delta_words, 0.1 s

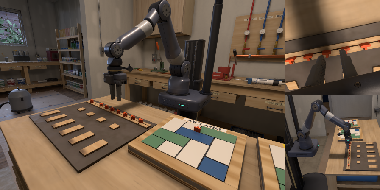R -128 205 670, 1 100 0, 81 -1 -59, 30. Base. Camera 290, 0 27 96, 100 -2 0

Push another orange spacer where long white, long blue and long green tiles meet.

R left 12 down 8 away 9 cw 4 B500500500
